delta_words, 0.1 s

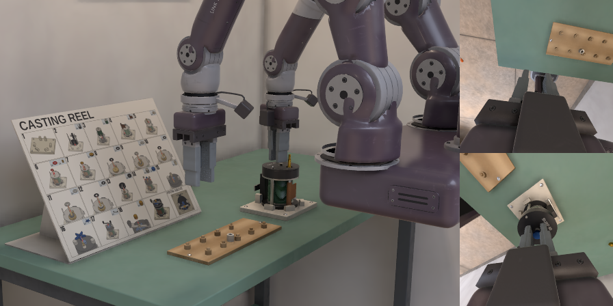R 120 364 1665, 0 100 0, -55 1 84, 18. L -51 315 1256, 0 100 0, 59 0 81, 32. Base. Camera 1348, 0 21 98, 100 -1 0

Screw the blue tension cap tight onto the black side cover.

R left 1 down 6 close 6 L right 0 B500500500
